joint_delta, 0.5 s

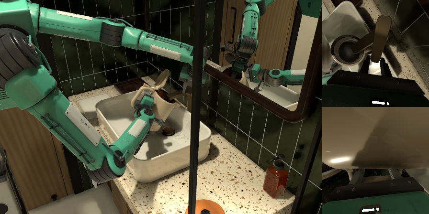R joints 26 12 -60 76 139 -21 7, 558 156 1024, 32 95 -3, -47 13 -87, 69. L joints 74 -7 -89 33 63 -93 93, 738 36 1069, -2 36 -93, 78 -58 -23, 30. Torso joints 898. Base. Camera 138 -1040 1746, 33 78 -52, 91 -41 -3

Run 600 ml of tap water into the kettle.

R500501501504496501494509 L497500500499501502500491 B500500500
